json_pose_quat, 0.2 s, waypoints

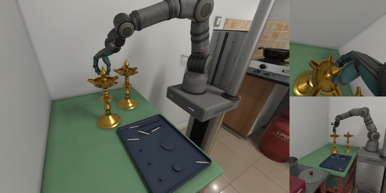R 551 -96 274, 0 0 -100, 65 -76 0, 27, tips 7 19 104, 19 57 105, 3 60 105. Base. Camera 664 483 467, -44 -76 -48, -88 48 4
{"arm": {"position": [0.551, -0.096, 0.274], "rotation": [0.001, -0.939, -0.344, -0.002], "gripper": 0.027, "thumb": [0.007, 0.019, 0.104], "index": [0.019, 0.057, 0.105], "middle": [0.003, 0.060, 0.105]}, "base": [0.000, 0.000, 0.000]}

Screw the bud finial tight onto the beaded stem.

{"arm": {"position": [0.550, -0.097, 0.275], "rotation": [0.001, -0.900, -0.436, -0.002], "gripper": 0.033, "thumb": [0.007, 0.016, 0.104], "index": [0.019, 0.060, 0.105], "middle": [0.003, 0.063, 0.105]}}
